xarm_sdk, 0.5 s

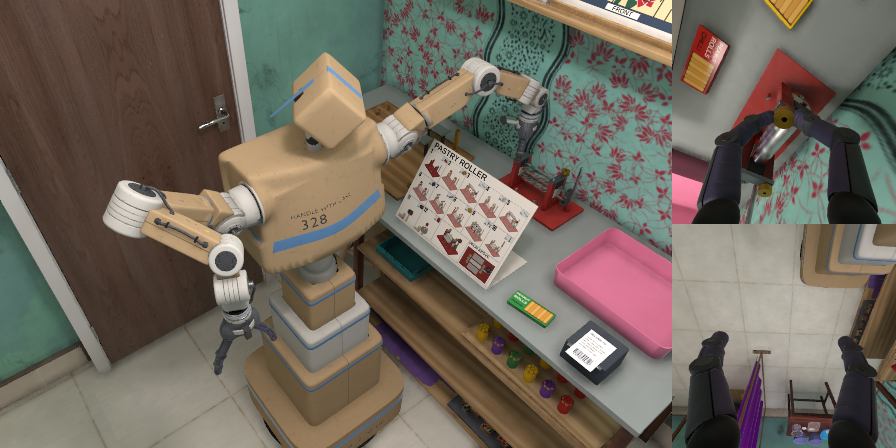R 274 -383 229, 0 0 -100, 0 100 0, 126, tips 0 -74 146, 0 74 147. L 109 787 162, 0 0 -100, -59 81 0, 18, tips 0 18 145, 0 -17 146. Base. Camera 996 -641 1345, -58 42 -69, 60 80 -2
right.set_servo_cartesian([273.5, -382.9, 228.8, -180.0, -0.1, 180.0])
right.set_gripper_position(850)
right.move_thumb(0.0, -74.4, 146.1)
right.move_index(0.0, 73.6, 146.7)
left.set_servo_cartesian([108.6, 786.7, 161.9, 179.8, 0.0, -144.0])
left.set_gripper_position(120)
left.move_thumb(0.0, 17.8, 144.8)
left.move_index(0.0, -16.7, 145.6)
base.move(0.0, 0.0, 0.0)

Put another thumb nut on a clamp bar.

right.set_servo_cartesian([273.7, -382.9, 228.7, -180.1, -0.1, 180.0])
left.set_servo_cartesian([108.7, 787.0, 161.3, 180.1, 0.0, -209.7])
left.set_gripper_position(21)
left.move_thumb(0.0, -13.9, 126.9)
left.move_index(0.0, 28.2, 114.9)
base.move(0.2, 0.1, 0.0)
